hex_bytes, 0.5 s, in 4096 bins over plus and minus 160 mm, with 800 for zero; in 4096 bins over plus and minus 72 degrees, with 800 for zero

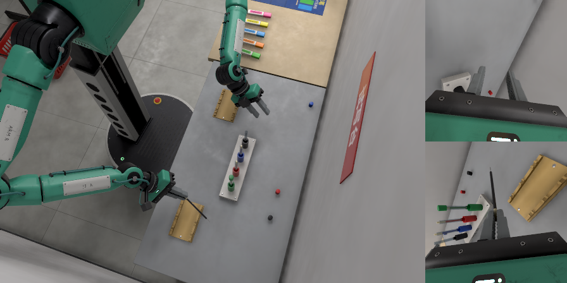R -154 1174 301, 72 68 -14, -66 61 -44, 5. L 132 1192 622, 59 71 -38, 73 -67 -12, 40. Base. Camera 2142, -4 92 39, 100 4 0

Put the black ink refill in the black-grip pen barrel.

61E33A7C27AC76EC94FFFB70A4CA3E80B87DCB1A32800800800
